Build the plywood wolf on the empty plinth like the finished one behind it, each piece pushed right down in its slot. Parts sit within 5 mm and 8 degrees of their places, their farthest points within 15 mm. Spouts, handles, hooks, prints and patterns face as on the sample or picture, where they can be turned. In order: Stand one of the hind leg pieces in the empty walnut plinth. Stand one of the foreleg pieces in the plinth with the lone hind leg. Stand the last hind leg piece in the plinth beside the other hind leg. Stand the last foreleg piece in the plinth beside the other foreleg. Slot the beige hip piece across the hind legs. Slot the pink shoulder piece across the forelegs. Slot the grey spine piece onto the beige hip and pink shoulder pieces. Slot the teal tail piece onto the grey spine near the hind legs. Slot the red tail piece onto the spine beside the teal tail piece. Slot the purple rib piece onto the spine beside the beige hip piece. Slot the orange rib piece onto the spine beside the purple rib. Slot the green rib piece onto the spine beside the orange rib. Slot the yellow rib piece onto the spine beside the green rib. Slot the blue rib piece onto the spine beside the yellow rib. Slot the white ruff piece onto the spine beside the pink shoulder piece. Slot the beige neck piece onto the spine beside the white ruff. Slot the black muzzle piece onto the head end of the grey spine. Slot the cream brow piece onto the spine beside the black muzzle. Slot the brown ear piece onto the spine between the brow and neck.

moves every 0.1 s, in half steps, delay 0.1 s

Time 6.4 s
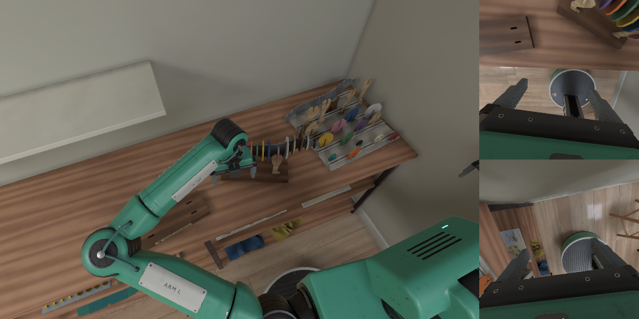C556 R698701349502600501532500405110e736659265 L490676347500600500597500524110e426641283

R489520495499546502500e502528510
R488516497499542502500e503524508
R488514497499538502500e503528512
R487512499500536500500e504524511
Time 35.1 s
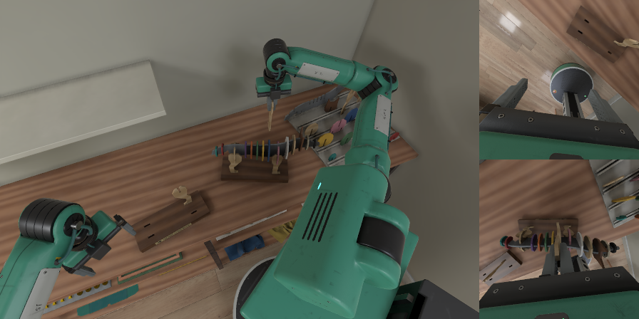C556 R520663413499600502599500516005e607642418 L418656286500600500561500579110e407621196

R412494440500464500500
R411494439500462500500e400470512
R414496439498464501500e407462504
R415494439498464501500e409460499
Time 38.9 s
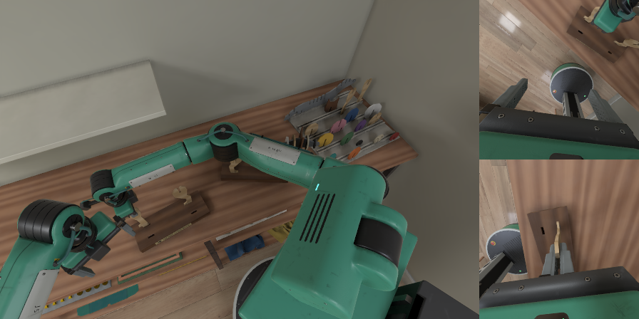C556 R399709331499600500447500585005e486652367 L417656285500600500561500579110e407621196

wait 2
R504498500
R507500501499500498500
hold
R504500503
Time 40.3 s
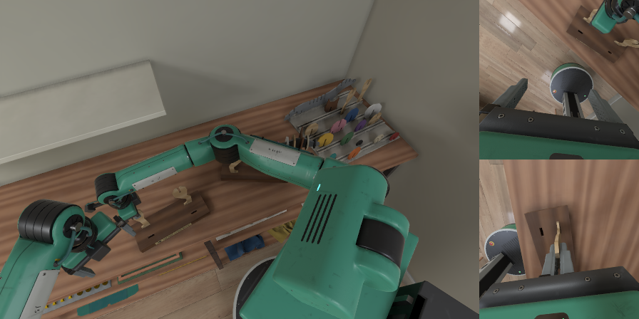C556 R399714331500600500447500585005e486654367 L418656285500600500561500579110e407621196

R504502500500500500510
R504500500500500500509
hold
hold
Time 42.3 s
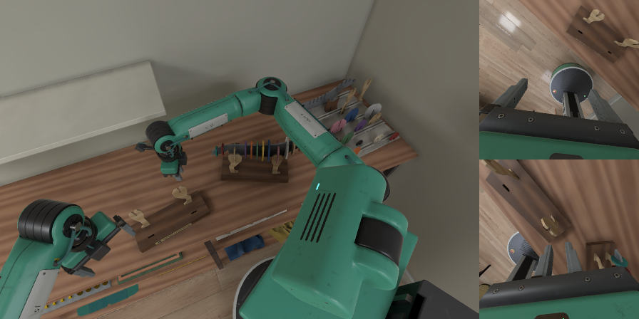C556 R443689361500600499501501600022e521642407 L418656285501600500561500579110e407622196

R591494560501534497500e589496543
R589494561499534498500e593496539
R590494563499534498500e595500533
R590494563499534498500
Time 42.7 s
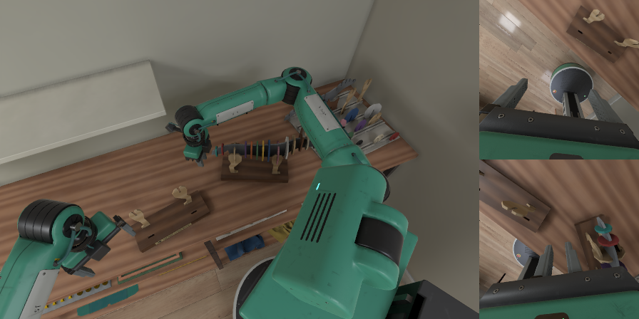C556 R462688375500600499527501596022e542641417 L418656285501600500561500579110e407622196

R590494563499534498500
R589496561501534497500
R589496561501534497500
R588496560499534498500
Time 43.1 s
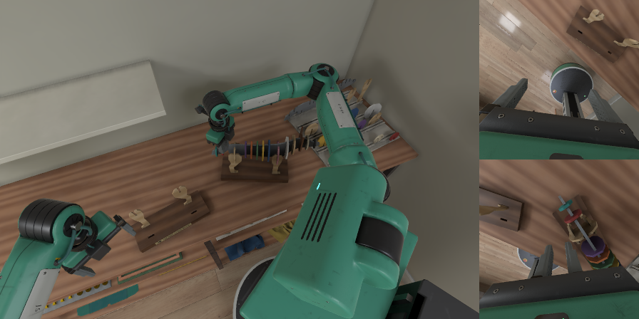C556 R481688389501600499551500586022e564642422 L418656285500600500561500579110e407622196

R588498560500534500500
R588500560500534500500e603500493
R588498560500534500500e600504488
R588498560502534499500e593508483
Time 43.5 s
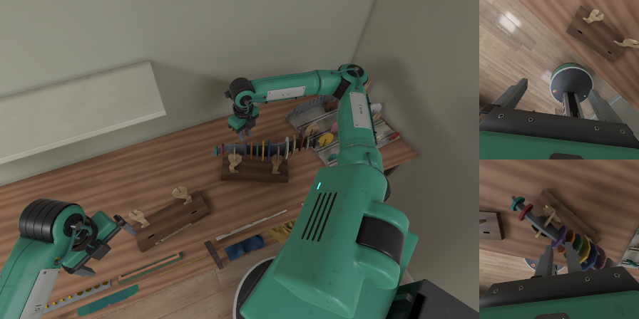C556 R500687402500600498571501570022e588643422 L418656286500600500561500579110e407622196

R588500560502536499500e593510478
R589500557502536499500e590506473
R589498557502536499500e586510470
R587500558502536499500e580512467
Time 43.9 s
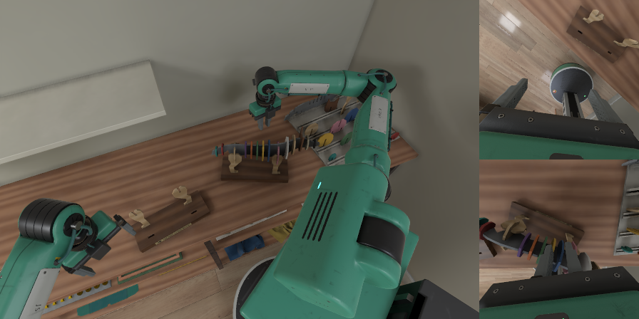C556 R520688416500600499588501548022e610645417 L418656286500600500561500579110e407621196

R588500560502536499500
R589500557503536501500
R589502557503536501500
R589504557502536499500
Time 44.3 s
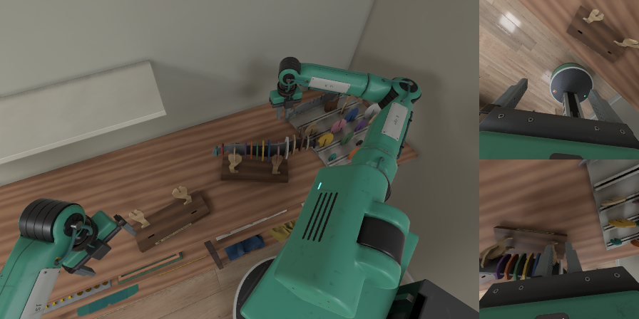C556 R539688429499600500597501522022e627647409 L418656286500600500561500579110e407622196

R589504557502536499500
R589504557502534499500
R591502556502534499500
R591504556502534499500
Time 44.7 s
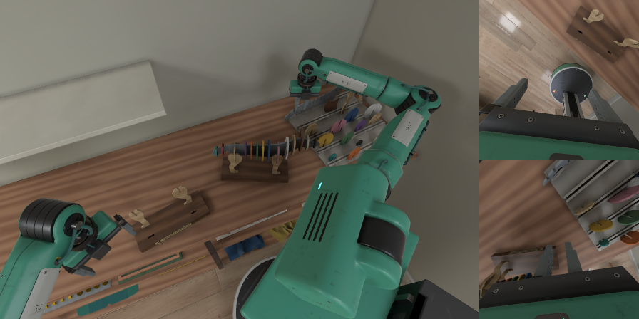C556 R559689442499600501600501496022e640649400 L418656286500600500561500579110e407622196

R591506556502534499500e530506471
R590506554502534499500e524510476 Le501494502
R588504555502534499500
R588506555502532499500
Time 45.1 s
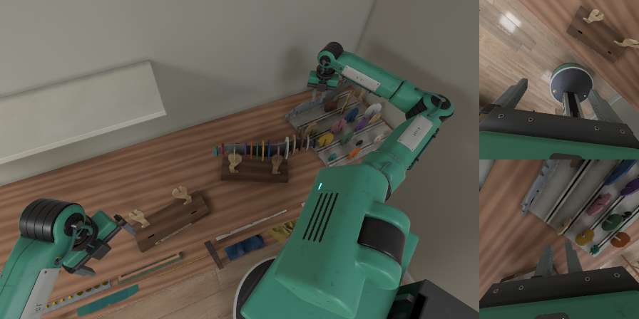C556 R579691455500600501595501470022e647650393 L418656286500600500561500579110e407621196

R590508554502530499500
R590508554502530499500
R589508552500530500500
R590508554500530500500e497506499
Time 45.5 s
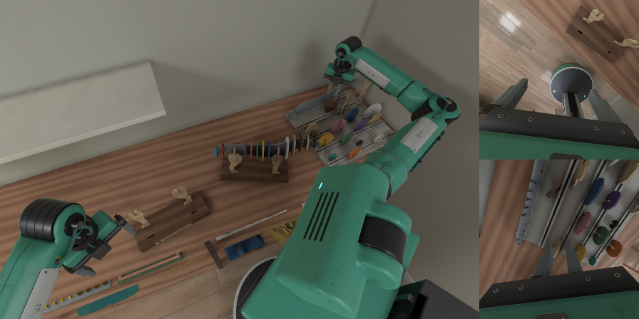C556 R598693467500600501586501449022e650650390 L418656286500600500561500579110e407621196

R590510554502530499500
R586512552502530499500
R583512549500528500500
R565510540500522500500
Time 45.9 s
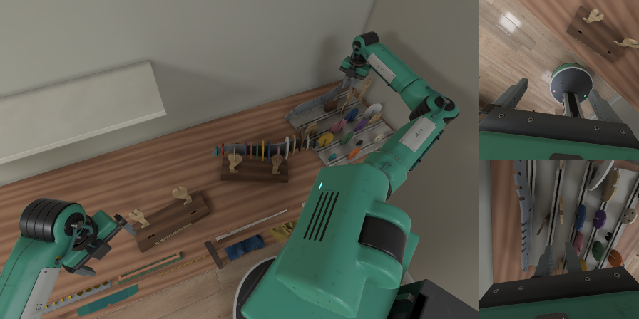C556 R618696479499600500572501430022e650650391 L418656286500600500561500579110e407621196

R544512527502514499500
R523516513502508499500
R508518502
R501510497
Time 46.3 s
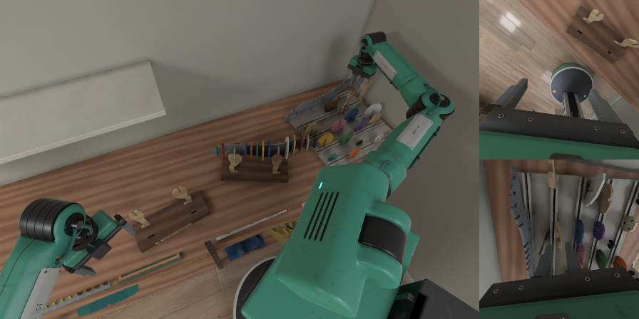C556 R626700484499600500565501424022e647649393 L418656286500600500561500579110e407621196

R501502497
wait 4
R498496496
R494496494
hold
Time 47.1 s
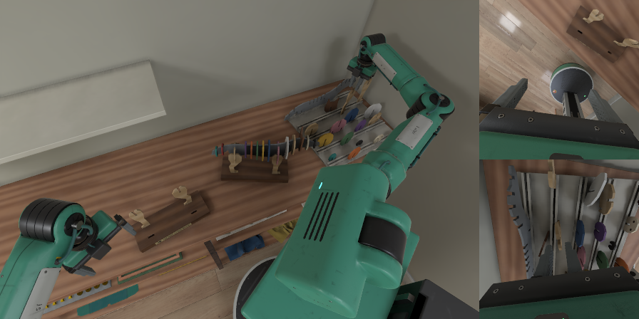C556 R626701484499600501565501424022e647649393 L418656286500600500561500579110e407621196

hold
hold
R500514496
R500530496
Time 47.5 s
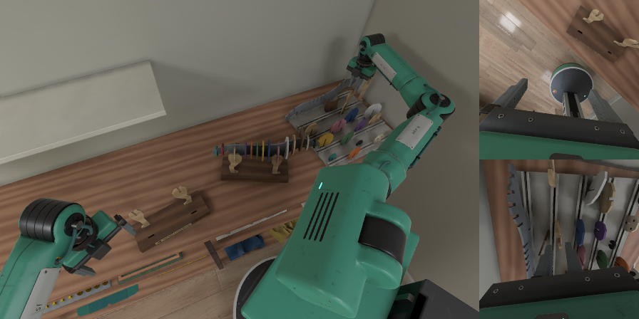C556 R625701484499600501565501424022e647649393 L418656286500600500561500579110e407621196

R501542497
R501550497e498508501 Le499500503
R500544496
R500532496
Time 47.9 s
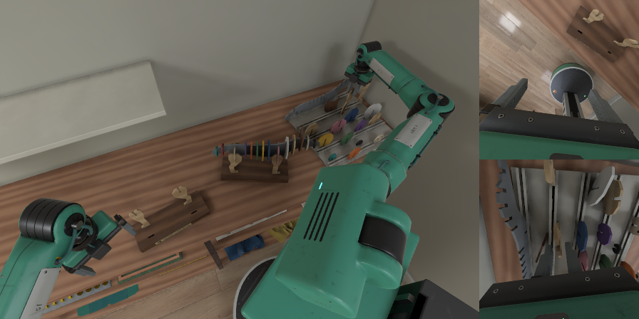C556 R625711484499600500565501424022e647650393 L418656286500600500561500579110e407621196

R501516497
hold
hold
R501496497502500499478
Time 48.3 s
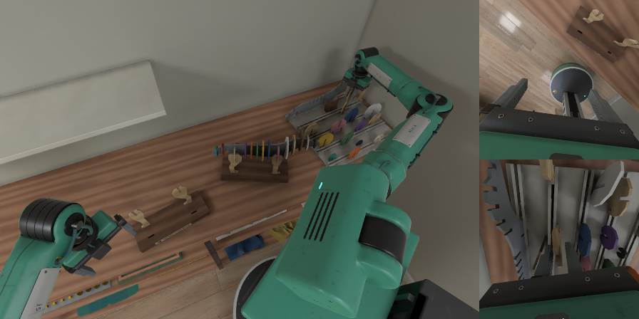C556 R625716484499600501565501424022e647650393 L418656286500600500561500579110e407621196

hold
R501498497500500500500
hold
hold
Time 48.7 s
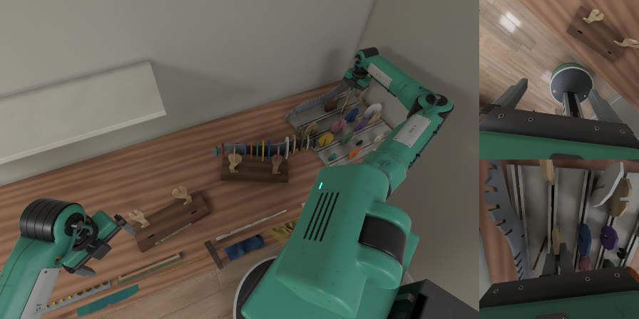C556 R625716484500600501565501424005e647650393 L418656286500600500561500579110e407621196

hold
R499482494500498500500
R497464490502496499500
R495442482504488495500
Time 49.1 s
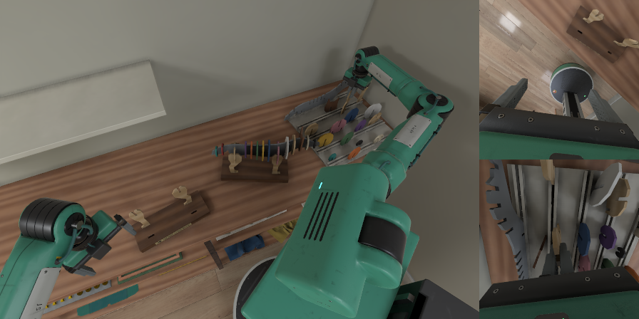C556 R625713484500600501566501425005e647650393 L418656286500600500561500579110e407621196

R493426470509480491500
R490414460510474490500
R488410456512470489500e529504464
R484410457513468491500e524510469
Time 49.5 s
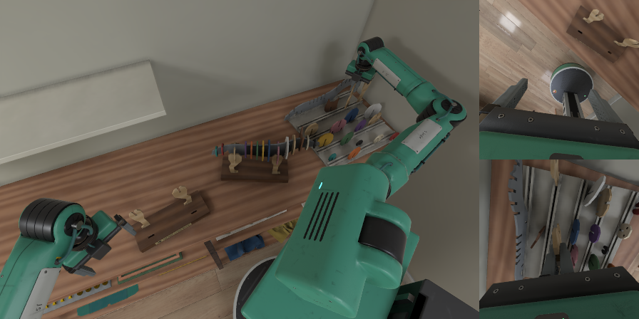C556 R623697477506599509577501436005e653650387 L418656286500600500561500579110e407621196

R479412457513468491500
R470420457511466492500
R457428457509466495500
R443438456506464499500
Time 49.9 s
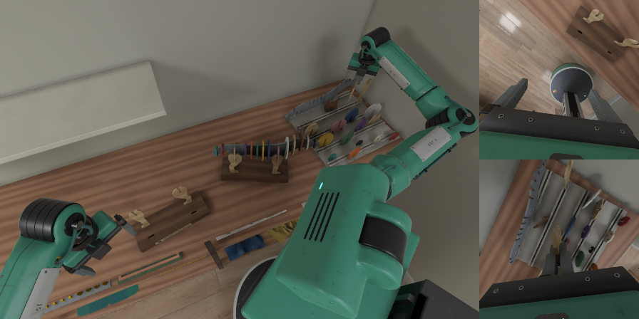C556 R618679468509597520590501457005e658651380 L418656286500600500561500579110e407621196

R431448455504464498500e495502507
R420458456500464500500e487506518
R412466458498464501500e479502529
R405472458496464502500
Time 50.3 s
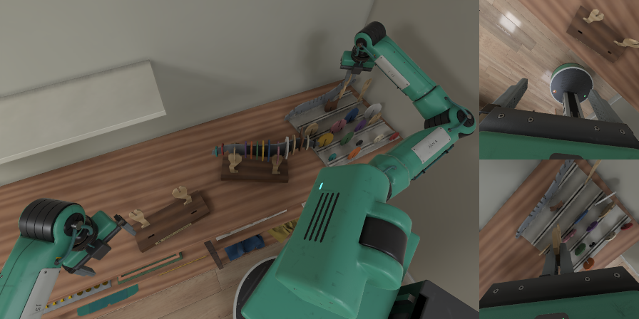C556 R602669459504597524599501483005e658651380 L418656286500600500561500579110e407621196

R401480458494464501500
R399484459491466500500
R398490461491466500500
R398494461491466500500
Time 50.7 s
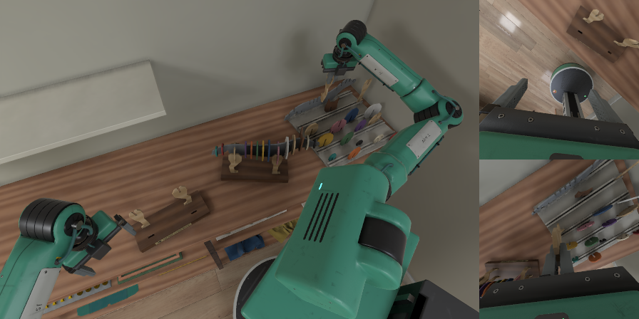C556 R580665450498598520599500510005e652650388 L418656286500600500561500579110e407621196

R398496461491468500500
R399496459492468498500
R402496457492468498500
R403494454492466498500
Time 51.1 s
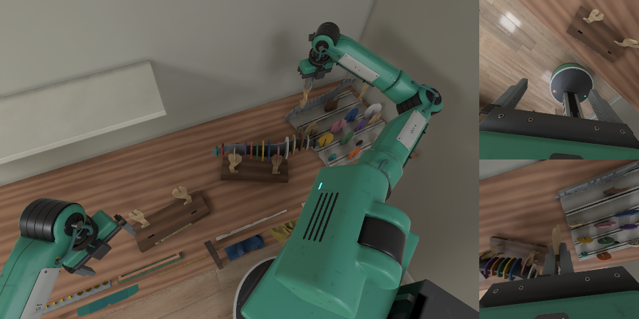C556 R558665442495599513594500534005e640648399 L418656286500600500561500579110e407621196

R403494450492464498500
R406494446494466497500e426490544
R408494442494466497500e425488542
R412494440496464497500e425488538
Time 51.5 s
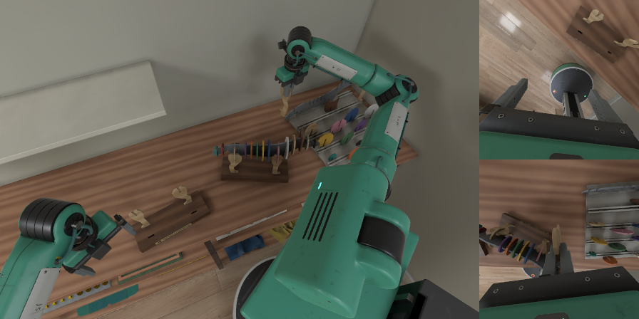C556 R537664432496600506582500558005e625646410 L418656286500600500561500579110e407621196

R414494437496464497500e423488534
R420492434496464497500
R422492430496464497500
R425494427497464499500
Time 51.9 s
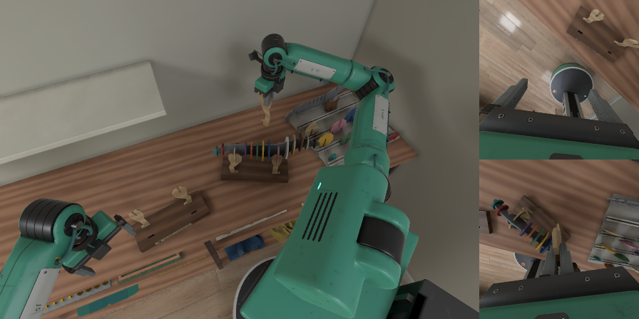C556 R518663418497600502563500578005e608643417 L418656286500600500561500579110e407621196

R427494423497464499500
R431496421500464500500e421474513
R433498420500464500500e422464507
R434502419498464501500
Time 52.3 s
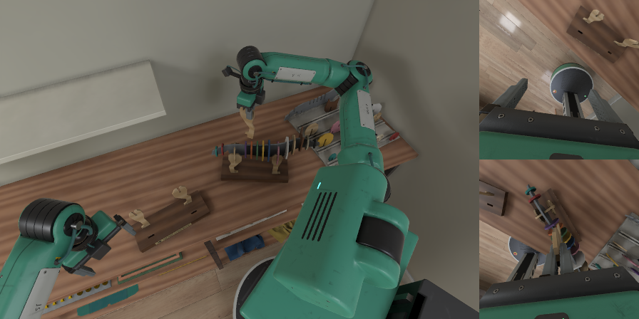C556 R502662402498600501539500592005e590640422 L418656286500600500561500579110e407621196

R433510420498464501500
R430518424500464500500
R431524426500464500500
R431530426500466500500
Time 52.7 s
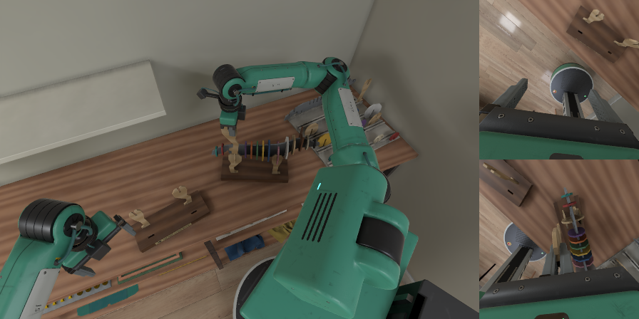C556 R486665385498600500512500599005e571637422 L418656286500600500561500579110e407621196

R432536427500466500500e407506486
R434544431498466501500e411508482
R436550434498468501500e415520480
R438556438500470500500
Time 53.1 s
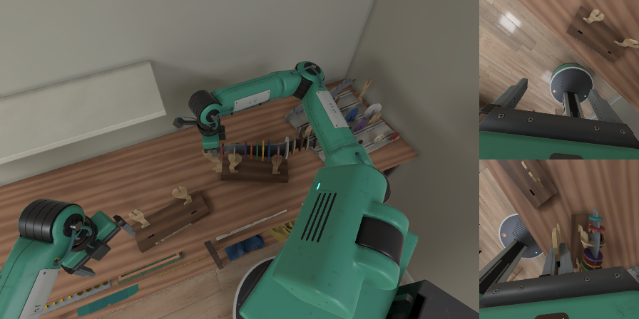C556 R471674369499600499487501599005e551638419 L418656285500600500561500579110e407621196

R440558442500472500500
R440562442498472501500
R440564443499472503500
R441566445501472502500
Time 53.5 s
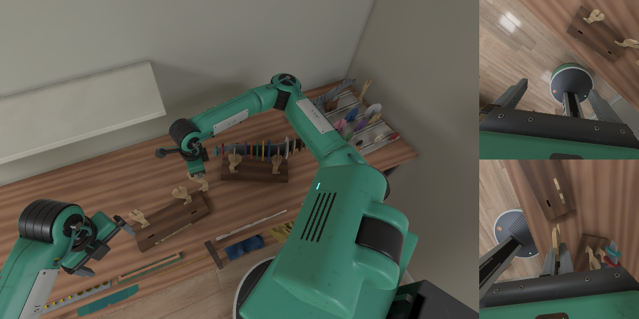C556 R457688356500600499465501594005e533644413 L418656285500600500561500579110e407621196

R446566449501474502500
R457562457501478502500
R471556470500484500500
R485546485498492501500
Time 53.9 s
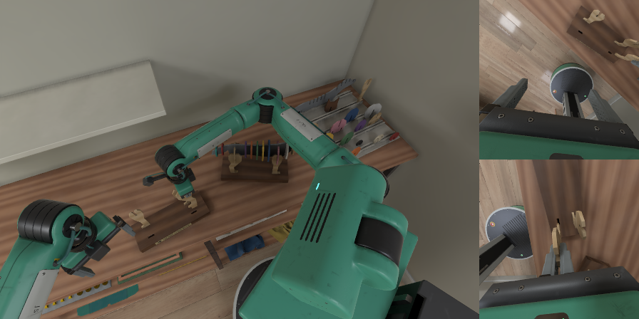C556 R446702346500600500449500586005e519651405 L417656285500600500561500579110e407621196

R498536496
R504518503
hold
hold
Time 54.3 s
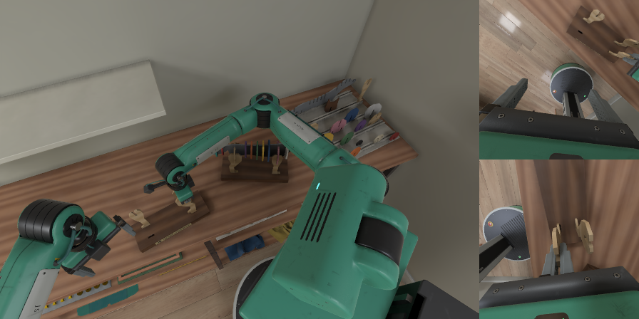C556 R444709345500600499447501585005e517656404 L418656285500600500561500579110e407621196

hold
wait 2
R505498502
hold
R505500502
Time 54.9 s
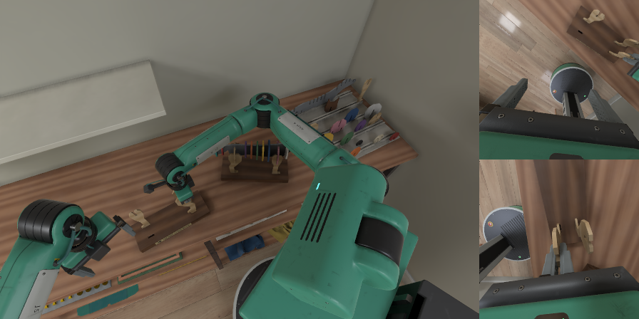C556 R444709345500600499447501585005e517656404 L417656285500600500561500579110e407621195

hold
hold
R503500501501500502500
R501504502
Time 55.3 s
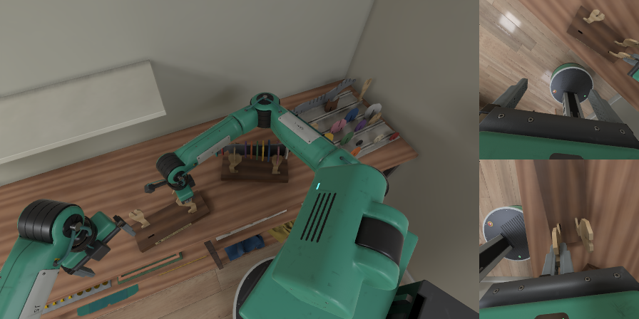C556 R445709345500600499447501585005e518656404 L417656285500600500561500579110e407621195

R501506502501500502500
R502508499
R502512499
R503518501
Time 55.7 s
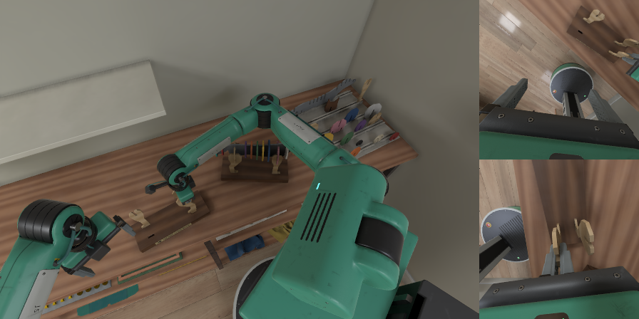C556 R445711345499600500447500585005e518657404 L417656285500600500561500579110e407621195

R504528500
R504532500
R503526501
hold
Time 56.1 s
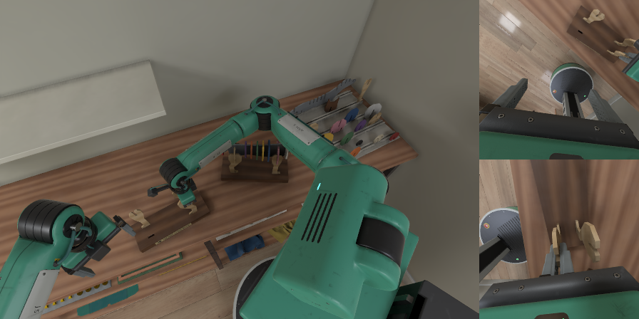C556 R445715345498600500447499585005e518659404 L418656285500600500561500579110e407621195

hold
hold
R503506501
R504502500500500500510
R504500500501500502509
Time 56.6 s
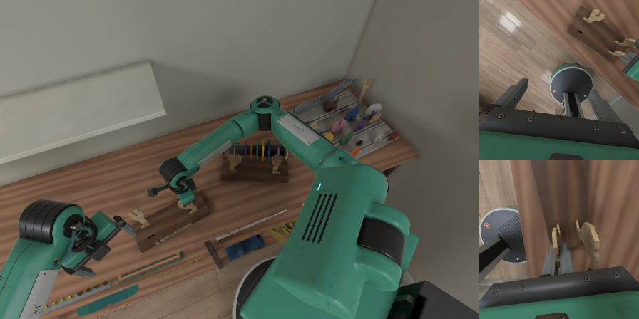C556 R445716345499600500447500585015e518660404 L417656285501600500561500579110e407621196

hold
hold
R502492499
R502478499
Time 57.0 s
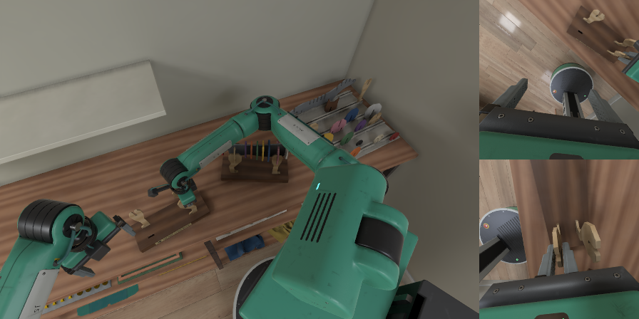C556 R445715345498600500447499585014e518659404 L418656285500600500561500579110e407621195

R503458501
R505432504500502500500
R510414506500504500508
R527406517500512500500e520450517
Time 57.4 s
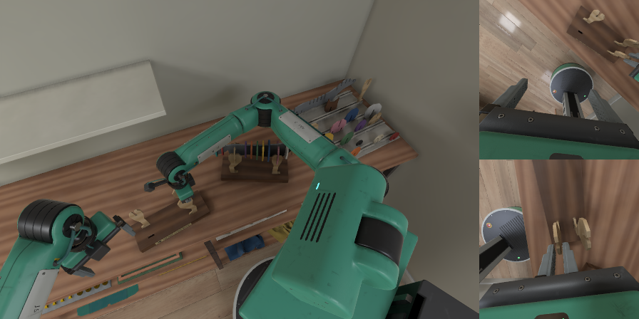C556 R445705346498600500448499585016e518655405 L417656285501600500561500579110e407621195

R545414530498520501500e542454528
R563432546499528503500
R574452554499534503500
R579466555499536503500
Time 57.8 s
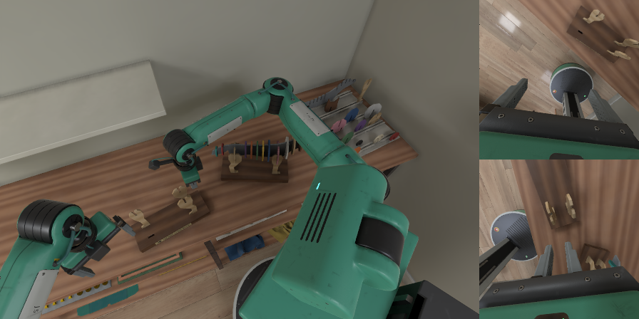C556 R455688353496600500463499593022e527645410 L418656285501600500561500579110e407621195

R579478555499536503500
R579486555499536503500
R578490558499536503500
R581492559499536503500
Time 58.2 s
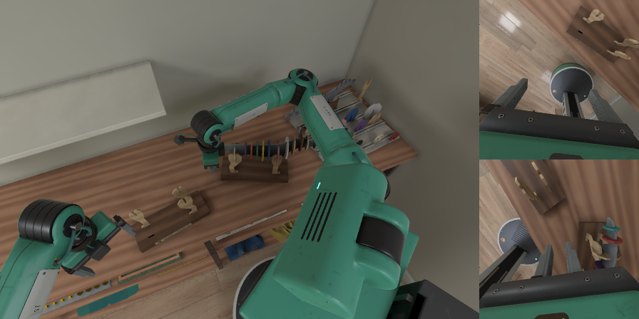C556 R472684366494600500490499599022e547644419 L418656285501600500561500579110e407621195

R581494559499536503500
R583496558499536503500
R584498560502536504500e613498503
R585500561502538504500
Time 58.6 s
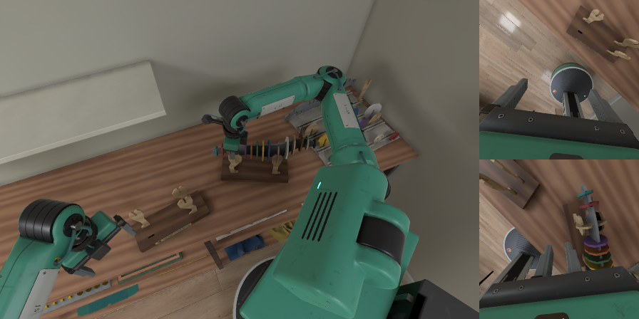C556 R490683379491600502517500598022e571645423 L418656285500600500561500579110e407621195

R583500562502538504500
R585500561502536504500
R585502561502536504500
R585504561502536504500
